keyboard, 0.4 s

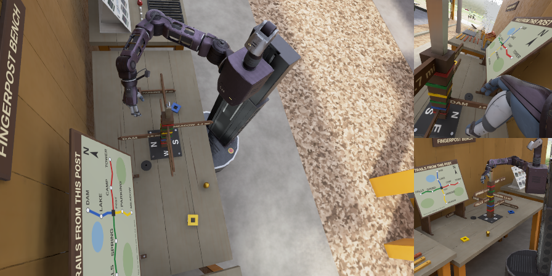R -112 980 518, 33 94 -2, -14 3 -99, 67, tips 13 -1 105, 20 78 105, 5 79 105, -8 34 55, -18 33 50. Base. Camera 1303, 19 91 36, 98 -20 0

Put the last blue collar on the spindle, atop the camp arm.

> a17 f19 w24 i1 e6 j3
